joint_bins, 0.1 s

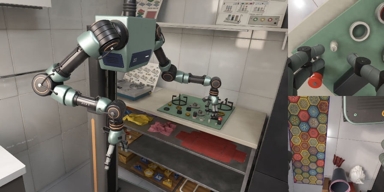R joints -52 19 135 12 -81 -77, 152 -276 868, 0 0 -100, 0 100 0, 126, tips 0 -75 146, 12 74 147, -12 74 147. L joints 11 31 76 31 -89 -55, 463 459 856, 0 0 -100, -67 74 0, 32, tips 0 25 146, 12 -25 147, -12 -24 147. Torso joints 837. Base. Camera 563 -926 1446, -38 86 -34, 90 42 5

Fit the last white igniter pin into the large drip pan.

128 128 128 128 128 128 255 128 128 128 128 128 128 128 128 128 129 126 122 126 132 126 44 128 127 128 128 128 128 128 128 128 128 128 128 128
